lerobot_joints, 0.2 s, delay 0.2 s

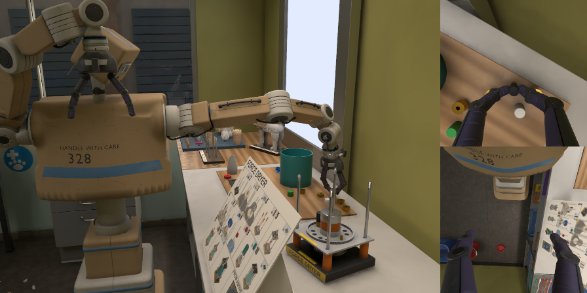R joints 153 -18 -125 47 52 108 -164, 281 46 425, 0 0 -100, 0 100 0, 126, tips 0 -74 146, 0 74 147. L joints -53 110 -90 54 56 26 -14, 10 823 46, -11 18 -98, 85 52 0, 11, tips 0 15 145, 0 -13 146. Torso joints 433. Base. Camera 1251 188 576, -95 16 -26, 17 99 -2
{"right_j1.pos": 152.9, "right_j2.pos": -17.9, "right_j3.pos": -125.3, "right_j4.pos": 47.0, "right_j5.pos": 51.9, "right_j6.pos": 108.4, "right_j7.pos": -164.2, "right_grip.pos": 100, "right_thumb_x.pos": 0.0, "right_thumb_y.pos": -74.4, "right_thumb_z.pos": 146.1, "right_index_x.pos": 0.0, "right_index_y.pos": 73.6, "right_index_z.pos": 146.7, "left_j1.pos": -52.9, "left_j2.pos": 110.2, "left_j3.pos": -90.2, "left_j4.pos": 53.7, "left_j5.pos": 55.8, "left_j6.pos": 25.9, "left_j7.pos": -13.7, "left_grip.pos": 9, "left_thumb_x.pos": 0.0, "left_thumb_y.pos": 14.9, "left_thumb_z.pos": 145.4, "left_index_x.pos": 0.0, "left_index_y.pos": -12.8, "left_index_z.pos": 146.2, "t1.pos": 432.9, "forward.pos": 0.0, "left.pos": 0.0, "turn_left.pos": 0.0}

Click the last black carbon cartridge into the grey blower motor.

{"right_j1.pos": 152.9, "right_j2.pos": -17.8, "right_j3.pos": -125.4, "right_j4.pos": 47.1, "right_j5.pos": 52.0, "right_j6.pos": 108.4, "right_j7.pos": -164.2, "right_grip.pos": 100, "right_thumb_x.pos": 0.0, "right_thumb_y.pos": -74.4, "right_thumb_z.pos": 146.1, "right_index_x.pos": 0.0, "right_index_y.pos": 73.6, "right_index_z.pos": 146.8, "left_j1.pos": -50.6, "left_j2.pos": 113.4, "left_j3.pos": -91.3, "left_j4.pos": 57.9, "left_j5.pos": 54.8, "left_j6.pos": 26.0, "left_j7.pos": -17.8, "left_grip.pos": 0, "left_thumb_x.pos": 0.0, "left_thumb_y.pos": -0.1, "left_thumb_z.pos": 139.4, "left_index_x.pos": 0.0, "left_index_y.pos": 8.7, "left_index_z.pos": 135.8, "t1.pos": 432.9, "forward.pos": 0.0, "left.pos": 0.0, "turn_left.pos": 0.0}
